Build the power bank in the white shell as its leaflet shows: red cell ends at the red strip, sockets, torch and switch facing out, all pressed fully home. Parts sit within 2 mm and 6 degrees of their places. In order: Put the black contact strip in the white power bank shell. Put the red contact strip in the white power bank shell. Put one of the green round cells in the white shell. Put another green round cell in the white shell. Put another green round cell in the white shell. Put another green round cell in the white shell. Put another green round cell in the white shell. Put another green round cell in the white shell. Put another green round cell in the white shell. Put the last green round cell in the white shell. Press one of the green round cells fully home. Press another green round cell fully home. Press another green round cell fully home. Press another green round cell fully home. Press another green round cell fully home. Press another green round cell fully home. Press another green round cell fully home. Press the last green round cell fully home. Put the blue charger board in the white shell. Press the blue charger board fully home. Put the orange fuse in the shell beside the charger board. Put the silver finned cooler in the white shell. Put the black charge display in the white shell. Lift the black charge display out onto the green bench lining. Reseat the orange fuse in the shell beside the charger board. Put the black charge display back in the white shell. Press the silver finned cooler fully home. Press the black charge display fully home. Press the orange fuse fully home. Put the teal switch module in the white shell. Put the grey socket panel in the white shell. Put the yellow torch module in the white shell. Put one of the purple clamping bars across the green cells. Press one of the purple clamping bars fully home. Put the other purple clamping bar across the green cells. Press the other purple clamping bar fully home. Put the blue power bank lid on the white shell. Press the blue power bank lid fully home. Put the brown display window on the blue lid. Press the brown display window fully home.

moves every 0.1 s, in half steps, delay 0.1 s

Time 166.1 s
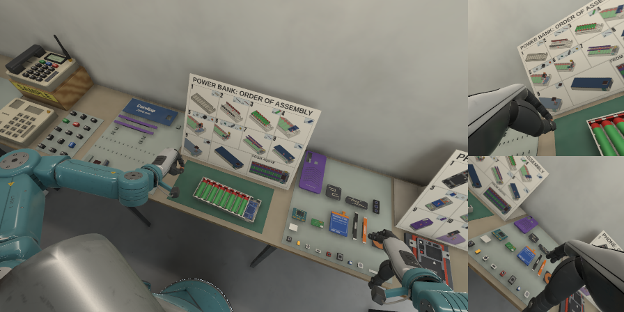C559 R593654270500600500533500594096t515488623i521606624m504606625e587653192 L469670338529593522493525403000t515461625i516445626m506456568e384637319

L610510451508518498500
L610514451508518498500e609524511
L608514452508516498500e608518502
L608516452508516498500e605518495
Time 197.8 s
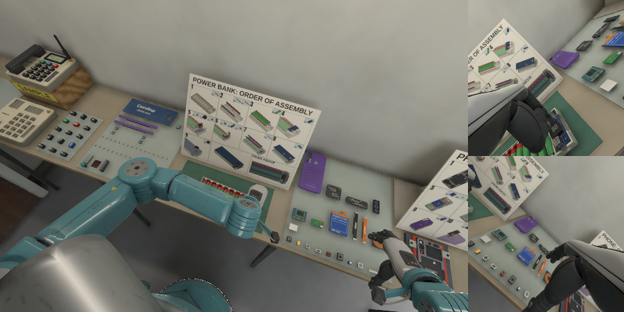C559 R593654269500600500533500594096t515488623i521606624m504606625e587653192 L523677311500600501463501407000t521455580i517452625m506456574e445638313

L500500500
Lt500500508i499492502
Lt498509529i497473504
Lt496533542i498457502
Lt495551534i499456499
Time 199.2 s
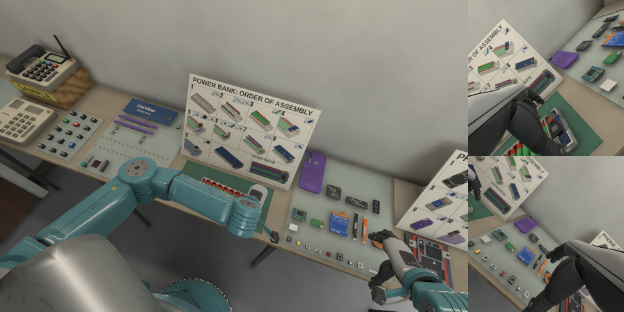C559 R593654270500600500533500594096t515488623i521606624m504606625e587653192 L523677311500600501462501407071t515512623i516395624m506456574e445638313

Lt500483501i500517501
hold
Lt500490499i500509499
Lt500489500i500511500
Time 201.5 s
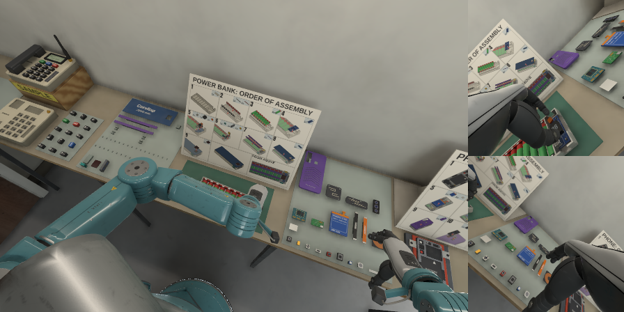C559 R593654269500600500533500594096t515488623i521606624m504606625e587653192 L523678311500600501463501407020t515477624i516430625m506457575e445638313

L500526500500494500500e503496501
L498524501500494500500e503496501
L498520501e502500499
L500514500
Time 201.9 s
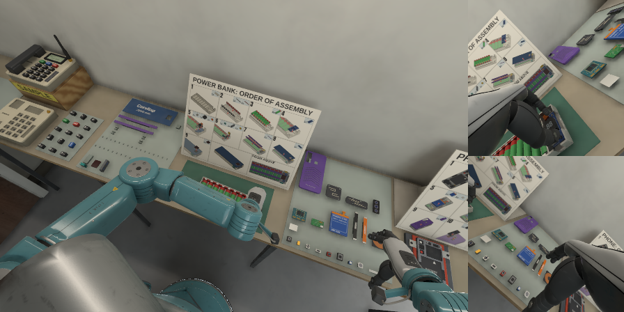C559 R593654270500600500533500594096t515488623i521606624m504606625e587653192 L523683311500600501467501406020t515477624i516430625m506457575e446638313

L500508500
hold
hold
Lt500496500i500503500
hold
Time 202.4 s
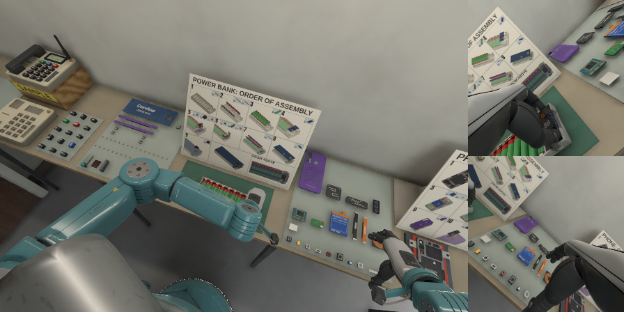C559 R593654270500600500533500594096t515488623i521606624m504606625e587653192 L523684311500600501467501406019t515477624i516430625m506457575e446638313

Lt500496500i500503500
Lt500501500i500504500
hold
Li500504500
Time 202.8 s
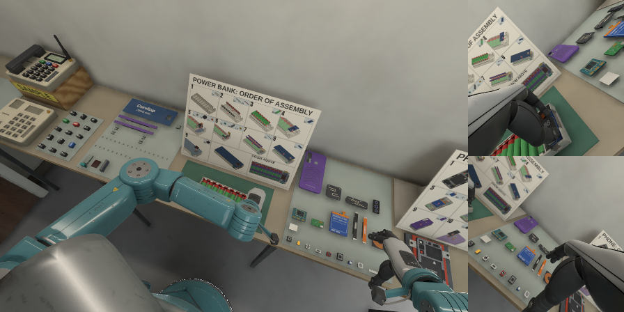C559 R593654270500600500533500594096t515488623i521606624m504606625e587653192 L523684311500600501467501406015t515475624i516434625m506457575e446638313

Li500504500
Li500504500
Lt500498500i500501500
Lt500494499i500504499m500500498
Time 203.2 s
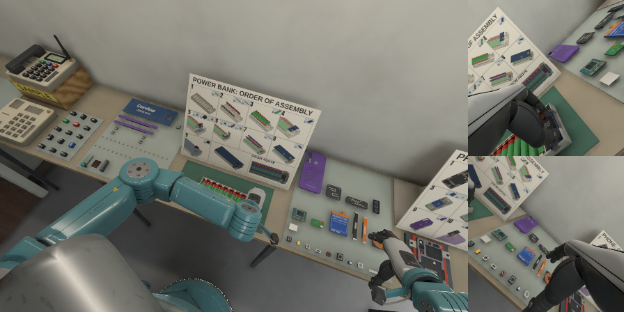C559 R593654270500600500533500594096t515488623i521606624m504606625e587653192 L523683311500600501467501406015t515477624i516437626m506457575e446638313

Lt501491499i501506498m500500497
Lm500500497
Lt501492499i501508498m500500497
Lm500500497
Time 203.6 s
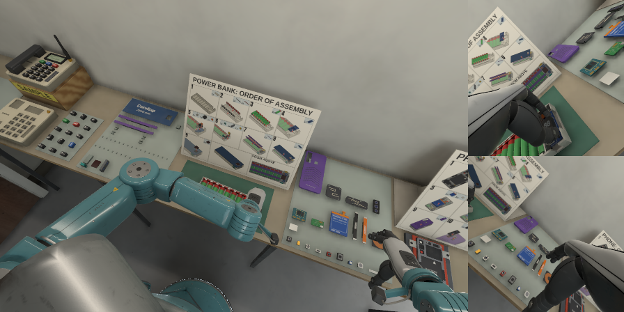C559 R593654270500600500533500594096t515488623i521606624m504606625e587653192 L523684311500600501466501406012t515474624i516437625m506456571e446638313

Lt500493498m500500497
Lm500500497
hold
Lm500500497
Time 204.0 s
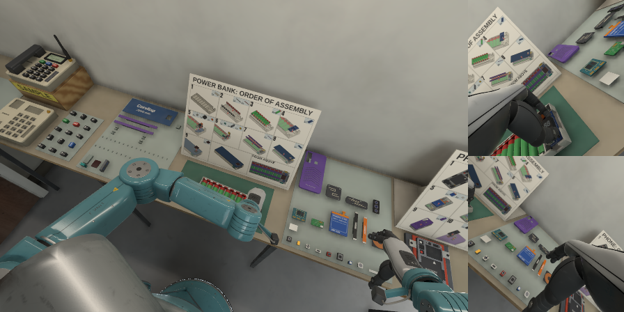C559 R593654270500600500533500594096t515488623i521606624m504606625e587653192 L523684311500600501466501406012t515474624i516437625m506456568e446638313

L500492500
L500484500m500500497
L500474500e503476505
L500470500m500499498e504462507
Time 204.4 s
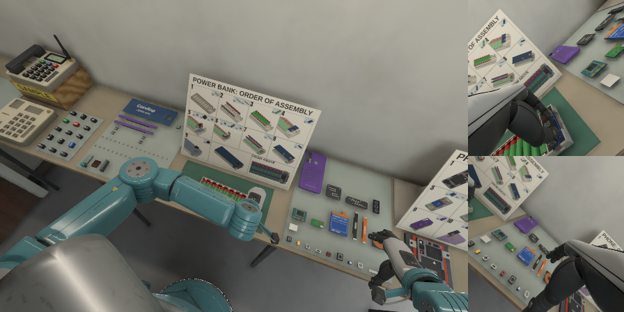C559 R593654270500600500533500594096t515488623i521606624m504606625e587653192 L523680311500600501466501406012t515474624i516437625m507456564e446636314

L500478500e503470505
hold
hold
L500500500
hold
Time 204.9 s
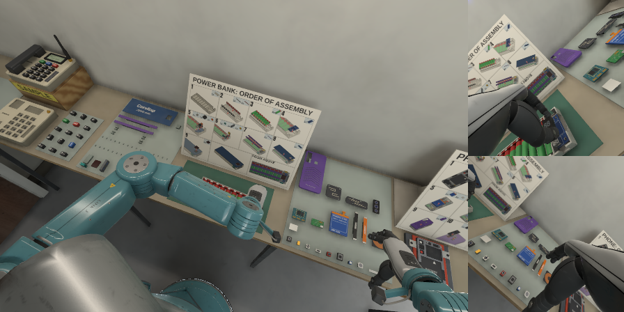C559 R593654269500600500533500594096t515488623i521606624m504606625e587653192 L523678311500600501466501406013t515474624i516437625m507455564e446632314

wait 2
L523500492500508500500
L544500485500516500500
L556500478499522498500
L557500480499524498500
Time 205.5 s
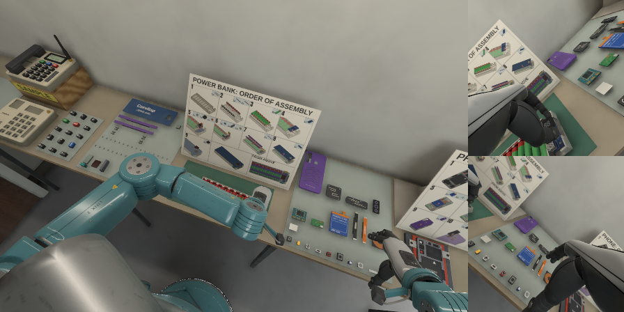C559 R594654269500600500533500594096t515488623i521606624m504606625e587653192 L531678308501600500457501410013t515474624i516437625m507455564e451632311

L554506482499522498500
L548516483499518498500
L530530488499512498500e514508488
L511538496
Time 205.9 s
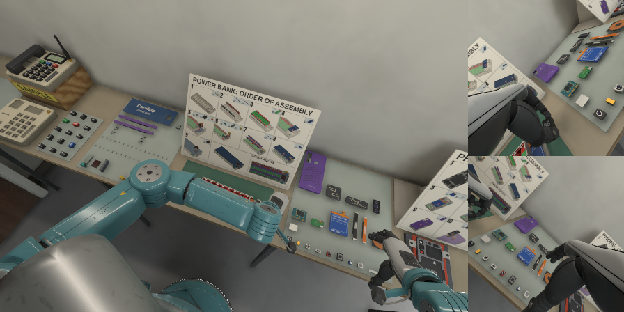C559 R594654269500600500533500594096t515488623i521606624m504606625e587653192 L540681305501600500446500416013t515474624i516437625m507455564e456633307

L500532500
L500522500
L500510500
Lt500495499i500506498m500500499
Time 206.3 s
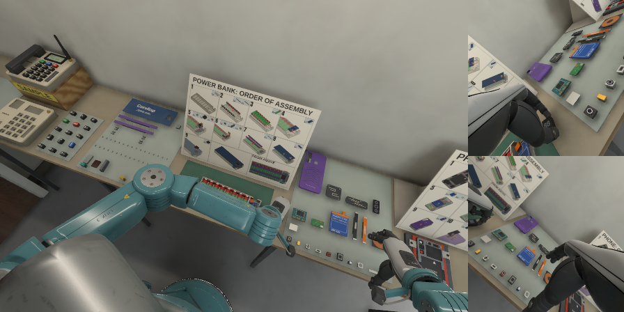C559 R593654269500600500533500594096t515488623i521606624m504606625e587653192 L541686305501600500446500416013t515474624i516437625m507455564e456635307

Lt500498500i500502500
Lt500501500i500499500m500500501
Lt500501500i500498500m500500501
Lt500502500i500498500
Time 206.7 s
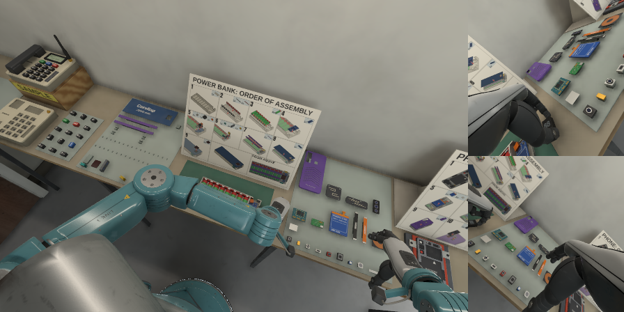C559 R593654270500600500533500594096t515488623i521606624m504606625e587653192 L541686304501600500445500416015t515475624i515436626m507455563e456635307

Lt500502500i500498500
Lt500504500i500496500
Lt500502500i500494500m500502503
Lt500501500m500501503
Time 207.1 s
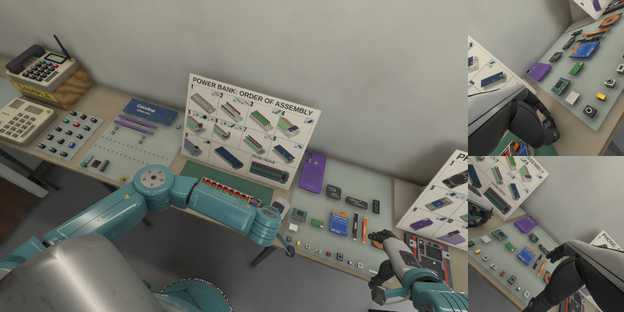C559 R593654270500600500533500594096t515488623i521606624m504606625e587653193 L541686304502600499445500416019t515478624i515433625m507455564e456635307

Lt500499500m500500506
Lm500500506
Lm500500506
Lm500500502
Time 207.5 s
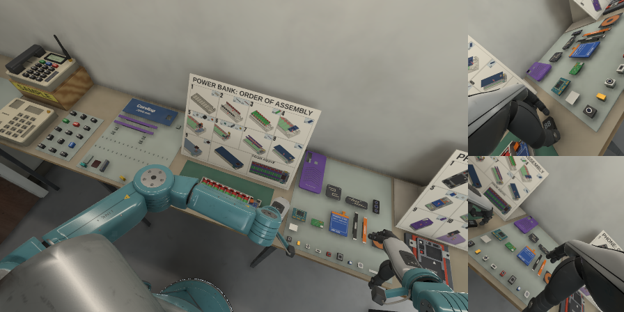C559 R593654270500600500533500594096t515488623i521606624m504606625e587653193 L541686305501600499446500416020t515478624i515429626m507457572e456635307

Lm500500502
Lm500500502
L500498500
L500482500
L497466499500506500500
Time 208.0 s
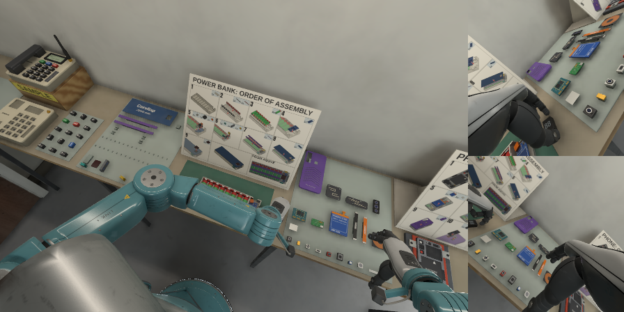C559 R593654270500600500533500594096t515488623i521606624m504606625e587653193 L541685304502600499445500416020t515478624i515429626m507457574e456635307

L486466503500526500500
L475478505500546500500
L466488505500562500500e432488546
L462492505500572500500
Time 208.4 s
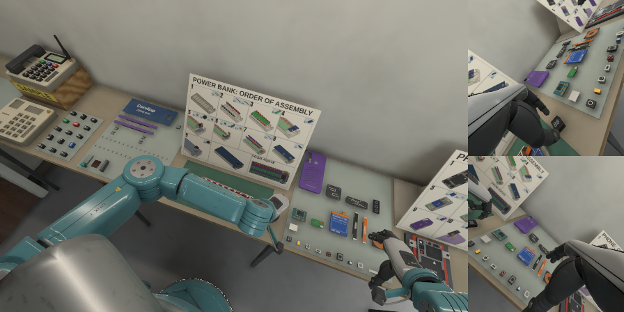C559 R593654270500600500533500594096t515488623i521606624m504606625e587653192 L536680305501600500423501436020t515478624i515429626m507457574e446632314

L460492506501576502500
L460494506499578503500
L460494506498578501500
L461494508500576500500
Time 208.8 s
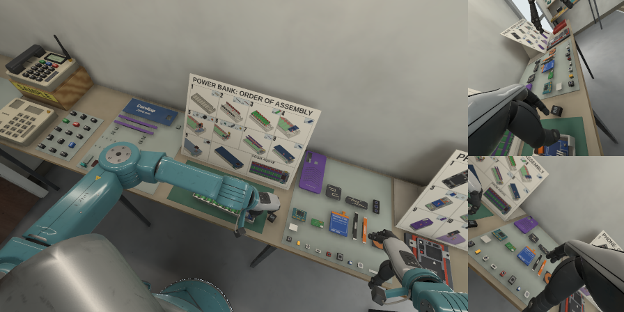C559 R593654270500600500533500594096t515488623i521606624m504606625e587653192 L527678306500600500401500488020t515478624i515429626m507457574e432630321

L461494508500576500500
L463492507498574501500
L466494505498564501500
L474496503500548500500
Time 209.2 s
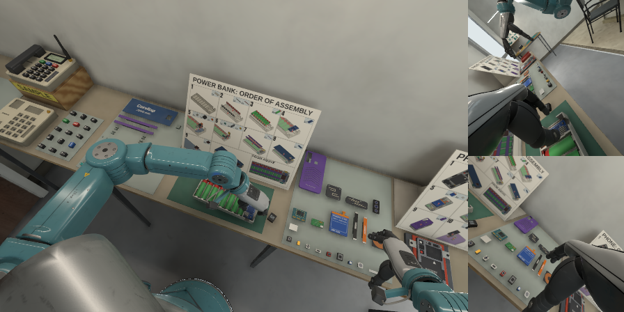C559 R593654270500600500533500594096t515488623i521606624m504606625e587653192 L519676307500600500408500539020t515478624i515429626m507457574e427631322

L487498501500528500500
L496500500
hold
hold
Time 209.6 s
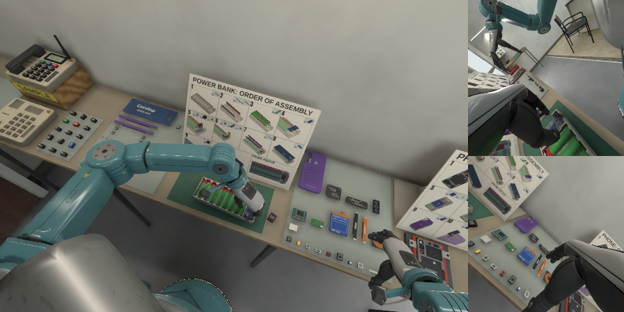C559 R593654270500600500533500594096t515488623i521606624m504606625e587653192 L517676308500600500414500550020t515478624i515429626m507457574e427632322

Lt504498501i500497500m500500501
Lt529484498i500476499m499499515
Lt548464485i503452490m496470546
Lt547446468i508444480m497417543
Lt520439456i509453473m499399514
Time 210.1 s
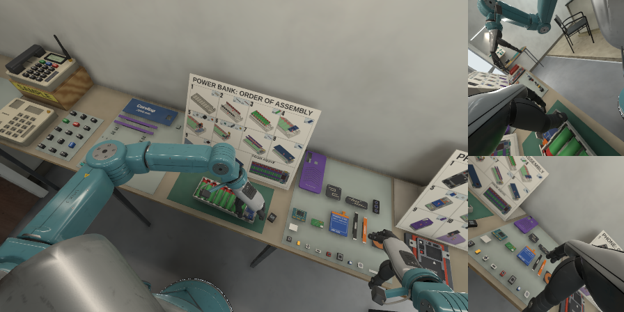C559 R593654270500600500533500594096t515488623i521606624m504606625e587653192 L517676308500600500414500550026t562447612i518384618m503428621e427632322

Lt496451462i508475482m501423486
Lt486471478i505489490
Lt494490491i501501501m501493494
Lt496505505i494522518m500521512
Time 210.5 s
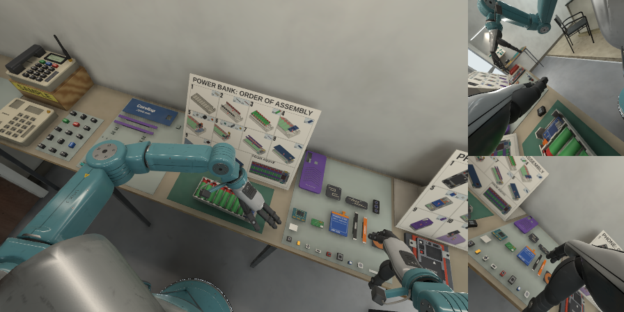C559 R593654270500600500533500594096t515488623i521606624m504606625e587653192 L517676308500600500414500550028t560399575i526359600m504352608e427632322

Lt493521512i491556529m500572514
Lt482536513i492580522m501593484
Lt470545502i498571507m502575457
Lt473536495i501542497m504535457
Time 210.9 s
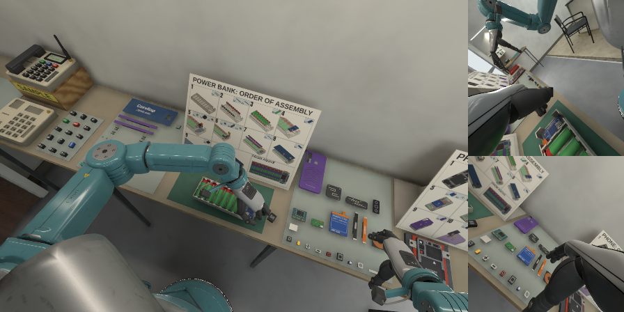C559 R593654270500600500533500594096t515488623i521606624m504606625e587653192 L517676308500600500414500550000t536438587i517444627m506452590e427632322

Lt481523494i501515497
Lt490511496i500503499m500502493
Lt495503497m500501495
L498502501494500494500t497502498
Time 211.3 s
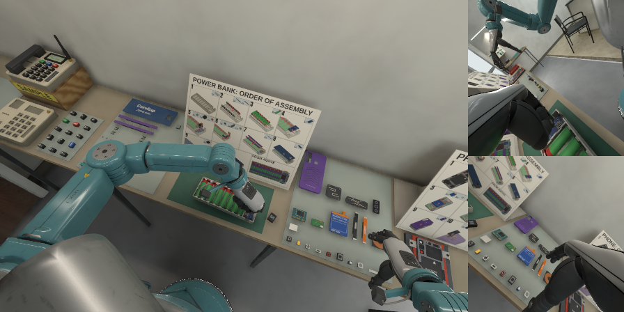C559 R593654270500600500533500594096t515488623i521606624m504606625e587653192 L517676308500600500414500550000t523455583i517451625m506456577e427632322

L497506504483500482500t499501499i500502500
L496510505471500468500t498501498i500501500
L492514507464502458500
L490514508464502458500e455578477
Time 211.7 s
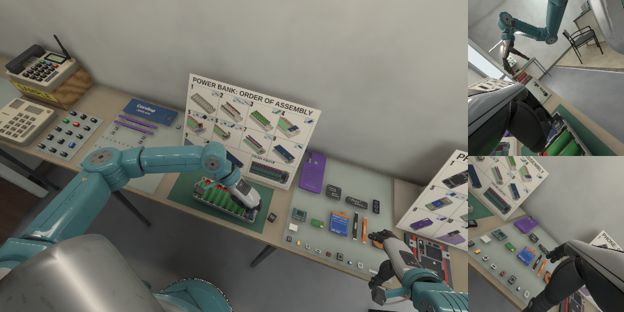C559 R593654270500600500533500594096t515488623i521606624m504606625e587653192 L517678308521596482417527548000t521456581i517452624m506457575e419644320

L492512507470502466500
L497508504481502478500
L500506500492502489500
L502502499498500496500
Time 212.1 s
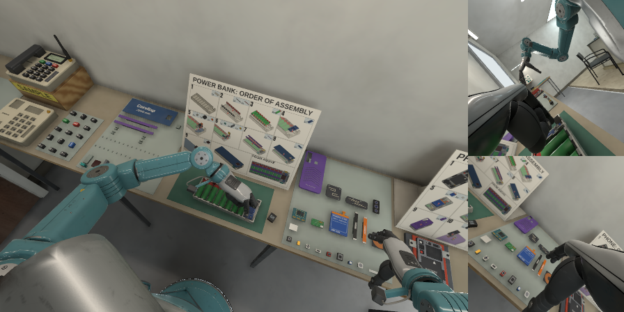C559 R593654270500600500533500594096t515488623i521606624m504606625e587653192 L517679308537587467424549544000t521456580i517452624m506457575e415654316

hold
hold
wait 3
L500508500
L500516500
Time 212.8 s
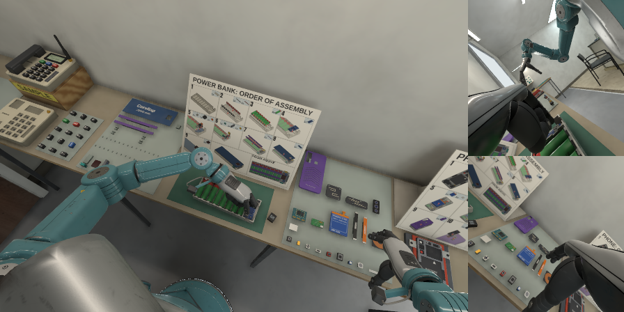C559 R593654270500600500533500594096t515488623i521606624m504606625e587653192 L517679308537587467424549544000t521456580i517452624m506457575e415654316

L500516500
L500510500
L500506500
hold
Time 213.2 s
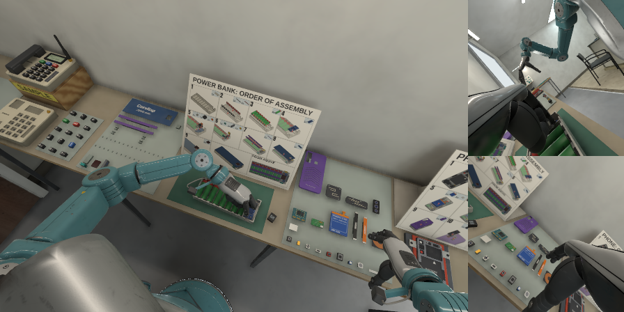C559 R593654270500600500533500594096t515488623i521606624m504606625e587653192 L517682308537587467424549544000t521456580i517452624m506457575e415655315

hold
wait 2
L502502499
hold
L503502496
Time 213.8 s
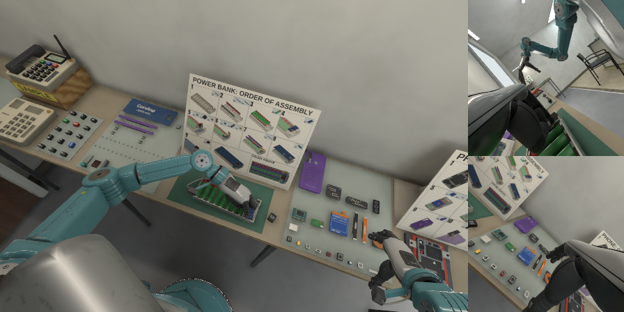C559 R593654269500600500533500594096t515488623i521606624m504606625e587653192 L517682308537587467424549544000t521456580i517452624m506457575e415655315

hold
Li499499500
hold
Li499500500
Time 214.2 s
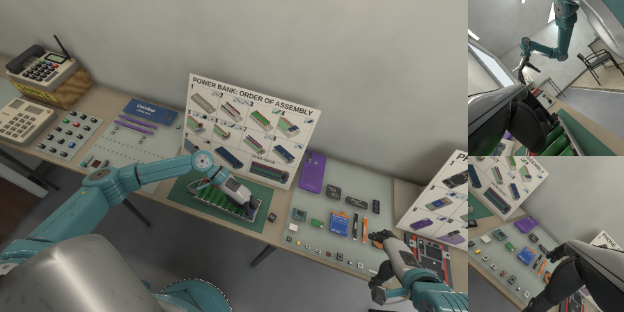C559 R593654269500600500533500594096t515488623i521606624m504606625e587653192 L517682307537587467424549544000t521456580i517452624m506457575e415655315

Li500501500
hold
Li499500500
hold
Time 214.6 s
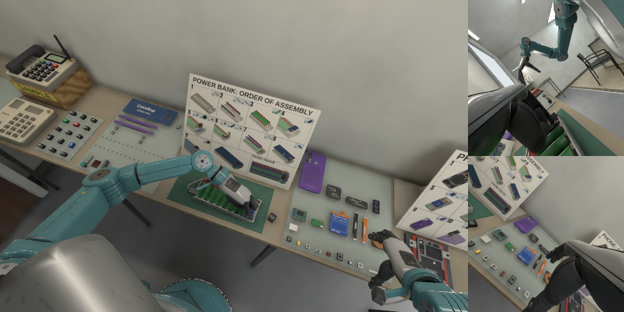C559 R593654269500600500533500594096t515488623i521606624m504606625e587653192 L517682307537587467424549544000t521456580i517453624m506457575e415655315

hold
L502498499
L500494500i500499500
L500490500504500507500
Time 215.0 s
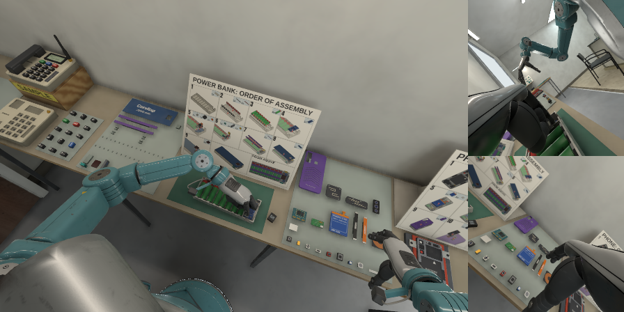C559 R593654270500600500533500594096t515488623i521606624m504606625e587653192 L517682307537587467424549544000t521456580i517452624m506457575e415655315

L498488501509500516500
L496488502512500518500
L497488504512500518500i500498501
L499492503507500512500
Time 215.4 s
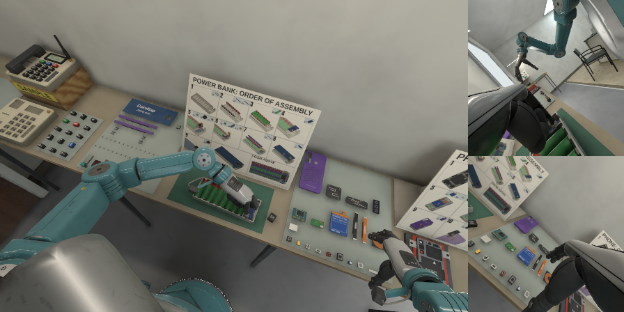C559 R594654269500600500533500594096t515488623i521606624m504606625e587653192 L517680308528592474420537546000t521456580i518454624m506457575e417649319

hold
hold
hold
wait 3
L506500515497500495500
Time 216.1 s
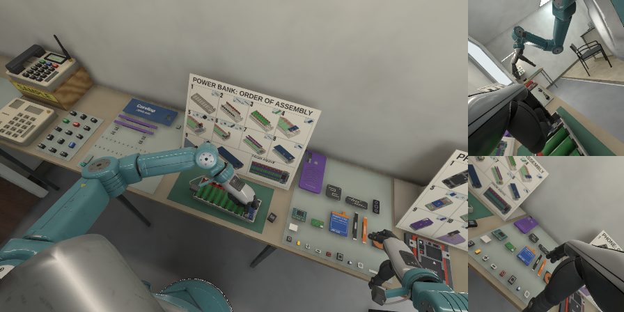C559 R593654270500600500533500594096t515488623i521606624m504606625e587653192 L516679308524594475418533547000t521456580i518452625m506457575e418647319

L514502529494502489500
L517504534493502488500
L517504534492500486500
L517504534492500486500e521506493
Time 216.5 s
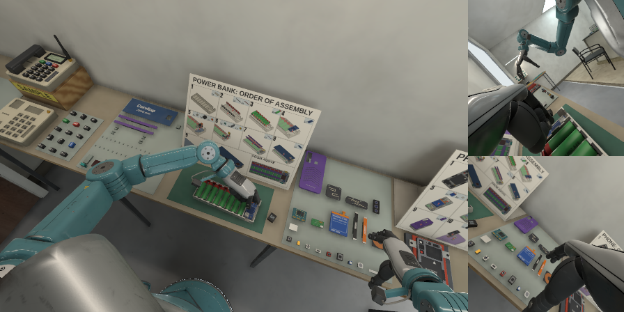C559 R594654270500600500533500594096t515488623i521606624m504606625e587653192 L519680314531591471422541546000t521456580i518452625m506457575e422650317

L514504529494500489500
L508502518496500493500
L504500507
hold
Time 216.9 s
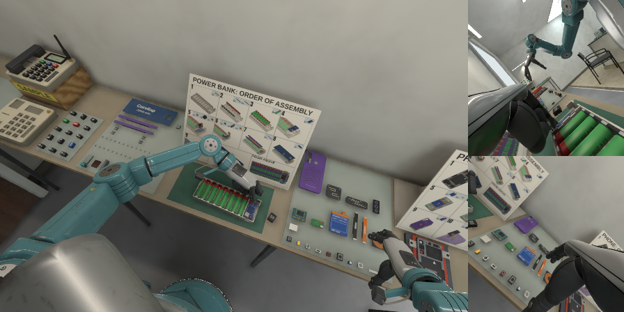C559 R594654270500600500533500594096t515488623i521606624m504606625e587653192 L522680319537587467425549545000t521456580i518452625m506457575e425651316

hold
hold
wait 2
L500510500500498500500
L501520502
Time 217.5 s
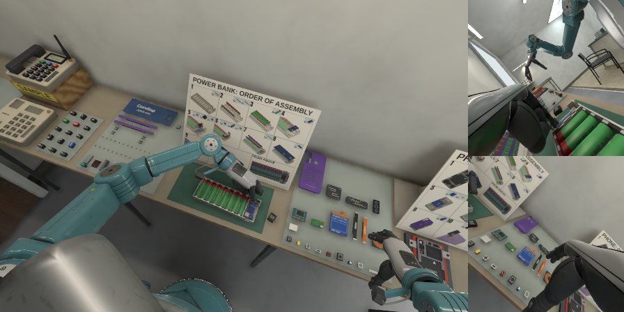C559 R593654269500600500533500594096t515488623i521606624m504606625e587653192 L522681319537587467425549544000t521456580i518452625m506457575e425651316

L501518502
L500512500
L500508500
L500506500
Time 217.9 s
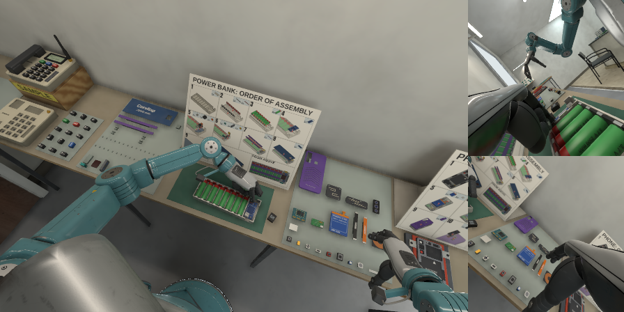C559 R593654269500600500533500594096t515488623i521606624m504606625e587653192 L522684319537587467425549544000t521456580i518452625m506457575e425652315

L499504498
hold
L498504496i499500500
L498502492
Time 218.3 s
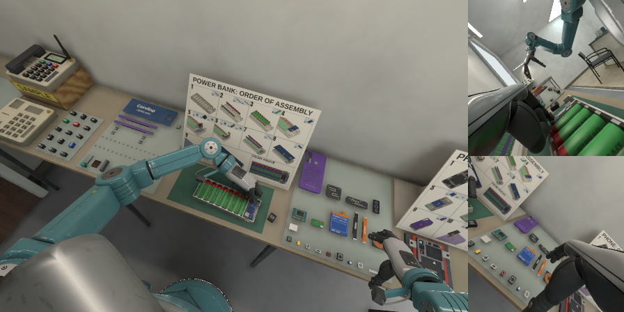C559 R593654270500600500533500594096t515488623i521606624m504606625e587653192 L522684319537587468424549544000t521456580i517452625m506457575e425653315

L496502489
L497502486
L497502486
L497502486
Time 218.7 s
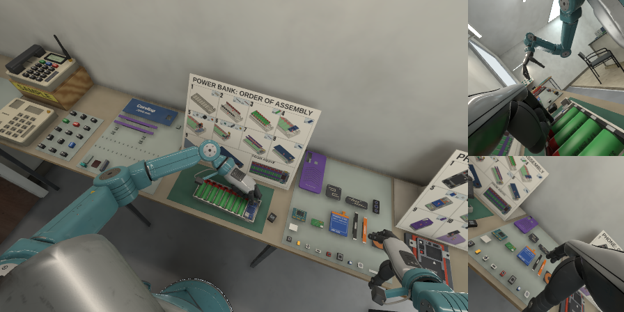C559 R593654269500600500533500594096t515488623i521606624m504606625e587653192 L521684316537587468424549544000t521456580i517451625m506457575e423654315

L499502485i500501500
L501502486
L502502487i500501500
L503502489i500501500
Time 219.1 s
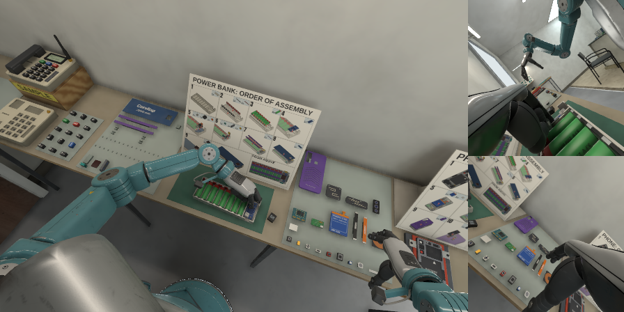C559 R593654269500600500533500594096t515488623i521606624m504606625e587653192 L521684313537587468424549544000t521456580i517452625m506457575e422655315

L502502492
L502504492
hold
hold
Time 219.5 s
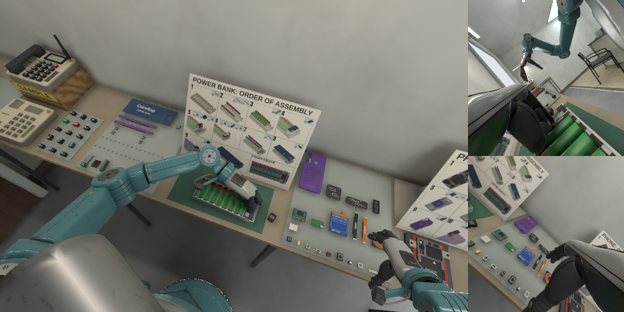C559 R593654269500600500533500594096t515488623i521606624m504606625e587653192 L522684312537587468424549544000t521456580i517453624m506457575e422655315

hold
hold
hold
Li500499500
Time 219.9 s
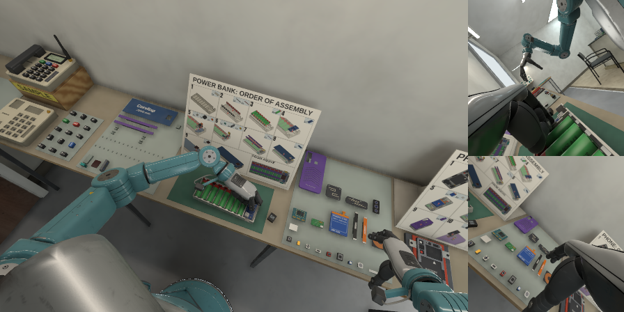C559 R593654269500600500533500594096t515488623i521606624m504606625e587653192 L522684312537587468424549544000t521456580i517453624m506457575e422655315

hold
hold
Li499497501
Li499496501
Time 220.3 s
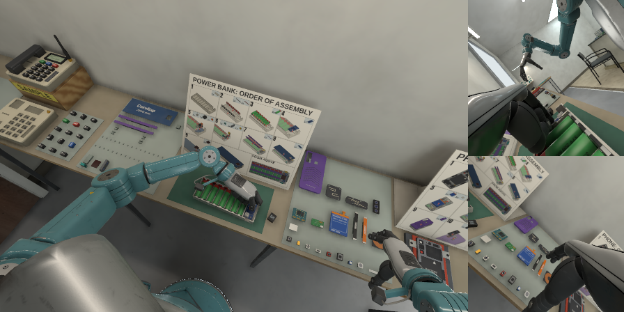C559 R593654269500600500533500594096t515488623i521606624m504606625e587653192 L522684312537587468424549544000t521456580i517452624m506457575e422655315

hold
Li499497501
Li500503500
Li500502500
